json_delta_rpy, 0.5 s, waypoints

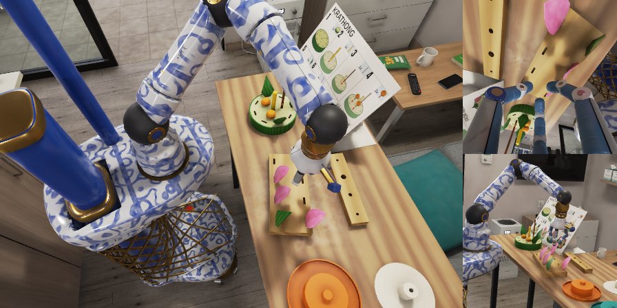R 371 -268 140, 10 14 -98, -84 54 -1, 27, tips 0 -22 147, 18 11 146, -19 10 147. Base. Camera 54 -512 795, 23 49 -84, 88 -48 -4

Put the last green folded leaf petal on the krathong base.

{"arm": {"position": {"x": -76.9, "y": -76.3, "z": -15.5}, "rotation": {"roll": 15.0, "pitch": 15.7, "yaw": 2.2}, "thumb": {"thumb_x": 0.0, "thumb_y": 0.1, "thumb_z": 0.0}, "index": {"index_x": -0.2, "index_y": -0.1, "index_z": -0.3}, "middle": {"middle_x": 0.0, "middle_y": -0.1, "middle_z": 0.0}}}
